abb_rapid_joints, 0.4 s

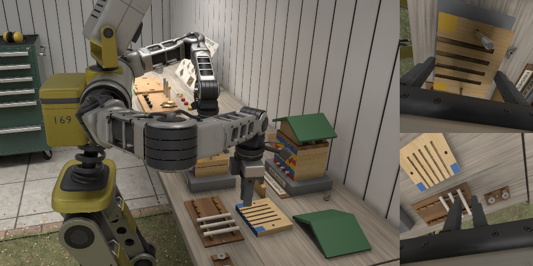R joints 113 62 -118 116 -83 79 -129, 391 -270 132, 0 0 -100, 0 -100 0, 18. L joints 103 26 -109 119 -86 73 8, 340 57 104, 0 0 -100, 99 14 0, 110. Torso joints 436. Base. Camera 168 -1045 666, 12 91 -41, 99 -12 1
T_ROB_R: MoveAbsJ [113.3,62.1,-117.7,116.2,-83.4,79.2,-129.2], vmax, fine, tool0;
T_ROB_R: g_MoveTo 18.3;
T_ROB_L: MoveAbsJ [102.8,25.6,-108.7,118.5,-86.0,73.1,8.3], vmax, fine, tool0;
T_ROB_L: g_MoveTo 110.0;
Set_torso [435.8];
Set_base [0.0,0.0,0.0];

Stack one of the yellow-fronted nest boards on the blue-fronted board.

T_ROB_R: MoveAbsJ [113.2,62.0,-117.7,116.2,-83.5,79.2,-129.1], vmax, fine, tool0;
T_ROB_L: MoveAbsJ [110.2,30.3,-104.0,119.1,-76.3,78.8,3.5], vmax, fine, tool0;
Set_base [0.0,0.1,0.0];
